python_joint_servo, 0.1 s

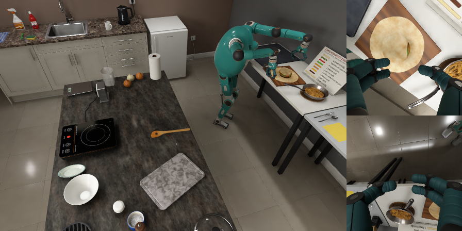R joints 76 97 -58 118 95 -85 -87, 409 -377 1051, 20 -6 -98, -61 77 -17, 26, tips 0 -22 129, 12 21 131, -12 21 131. L joints 114 2 -72 8 -93 107 17, 566 8 1084, -6 16 -99, 98 -19 -9, 50, tips 0 34 131, 12 -33 132, -12 -33 132. Torso joints 484. Base. Camera 442 -2230 2151, -35 63 -69, 88 48 0
right.servo_j([1.332, 1.689, -1.007, 2.061, 1.657, -1.478, -1.519])
right.gripper.move(0.026)
right.move_thumb(0.000, -0.022, 0.129)
right.move_index(0.012, 0.021, 0.131)
right.move_middle(-0.012, 0.021, 0.131)
left.servo_j([1.990, 0.042, -1.253, 0.144, -1.615, 1.871, 0.290])
left.gripper.move(0.050)
left.move_thumb(0.000, 0.034, 0.131)
left.move_index(0.012, -0.033, 0.132)
left.move_middle(-0.012, -0.033, 0.132)
torso.move(0.484)
base.move(0.000, 0.000, 0.000)

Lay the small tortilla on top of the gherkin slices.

finish()
